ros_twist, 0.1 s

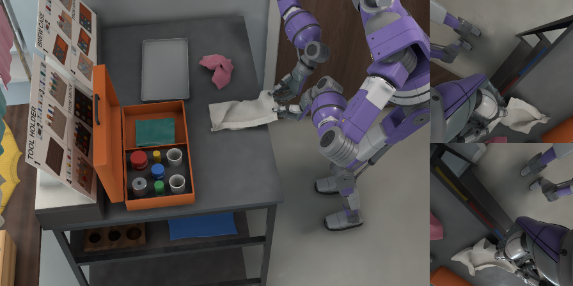R 369 -22 845, 92 30 -23, -25 2 -97, 0, tips 15 38 126, 21 50 125, 3 48 126, -12 47 121. L 367 60 844, 92 -30 -24, 26 2 97, 0, tips 14 -39 125, 20 -51 126, 4 -49 126, -13 -47 121. Base. Camera 720 1359 2507, -6 -58 -81, -99 12 -2

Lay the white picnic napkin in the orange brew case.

right_twist: {linear: {x: 0.060, y: 0.003, z: 0.116}, angular: {x: -0.08, y: 0.13, z: -0.06}}
right_gripper: {position: 0.001}
right_thumb: {thumb_x: 0.000, thumb_y: 0.000, thumb_z: 0.000}
right_index: {index_x: 0.000, index_y: 0.000, index_z: 0.000}
right_middle: {middle_x: 0.000, middle_y: 0.000, middle_z: 0.000}
right_ring: {ring_x: 0.000, ring_y: 0.000, ring_z: 0.000}
left_twist: {linear: {x: 0.043, y: 0.001, z: 0.120}, angular: {x: 0.06, y: 0.20, z: 0.02}}
left_gripper: {position: 0.000}
left_thumb: {thumb_x: 0.000, thumb_y: 0.000, thumb_z: 0.000}
left_index: {index_x: 0.000, index_y: 0.000, index_z: 0.000}
left_middle: {middle_x: 0.000, middle_y: 0.000, middle_z: 0.000}
left_ring: {ring_x: 0.000, ring_y: 0.000, ring_z: 0.000}
cmd_vel: {linear: {x: 0.000, y: 0.000}, angular: {z: 0.00}}
